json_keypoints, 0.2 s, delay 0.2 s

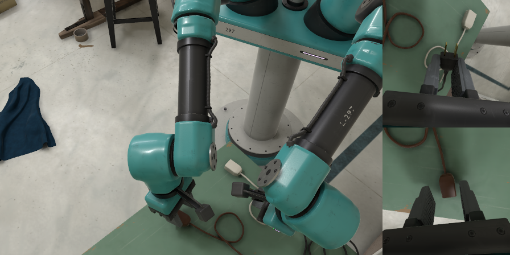R 817 -19 826, 2 25 -97, 99 -10 -1, 40. L 742 141 884, -34 -45 -83, -93 6 35, 21. Camera 1079 133 1546, -53 -25 -81, -43 90 0
{"right": {"points": [814.3, -49.6, 942.3, 786.6, -15.8, 826.5, 846.4, -22.1, 826.0]}, "left": {"points": [782.6, 194.3, 983.1, 723.0, 141.8, 890.9, 761.1, 139.4, 876.6]}}

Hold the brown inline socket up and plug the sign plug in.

{"right": {"points": [817.2, -38.1, 915.4, 790.2, -4.4, 799.6, 848.9, -10.6, 799.2]}, "left": {"points": [782.5, 194.3, 983.1, 732.6, 141.2, 887.3, 751.3, 140.1, 880.3]}}
